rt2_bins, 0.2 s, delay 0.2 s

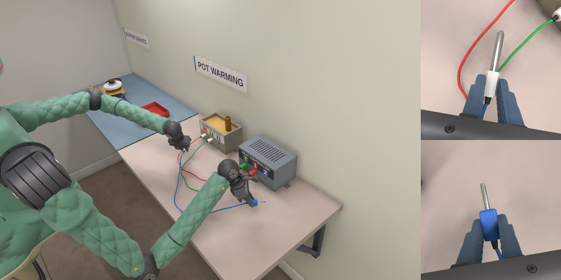R 693 -514 1008, 27 -33 -91, -76 -65 1, 20. L 781 6 1009, 38 20 -90, 46 -89 0, 17. Camera 6 -1039 1967, 56 60 -58, 67 -73 -10

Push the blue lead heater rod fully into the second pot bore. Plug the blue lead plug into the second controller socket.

0 149 145 123 129 128 156 255 145 113 122 128 127 98 254
